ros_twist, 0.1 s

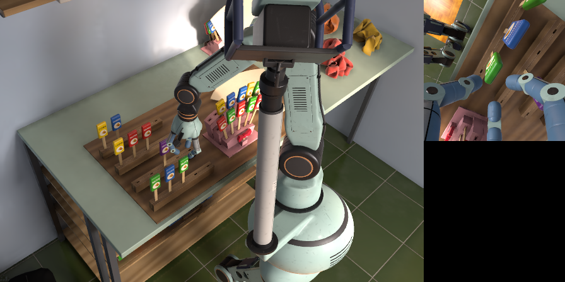R 278 178 193, 1 4 -100, 100 1 1, 34, tips 0 -25 147, 21 12 147, -22 13 147. Base. Camera -436 800 1242, 48 -50 -73, -67 -74 6

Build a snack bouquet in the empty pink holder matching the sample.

twist: {linear: {x: -0.008, y: 0.021, z: -0.106}, angular: {x: 0.00, y: 0.00, z: 0.00}}
gripper: {position: 0.034}
thumb: {thumb_x: 0.000, thumb_y: 0.000, thumb_z: 0.000}
index: {index_x: 0.000, index_y: 0.000, index_z: 0.000}
middle: {middle_x: 0.000, middle_y: 0.000, middle_z: 0.000}
cmd_vel: {linear: {x: 0.000, y: 0.000}, angular: {z: 0.00}}
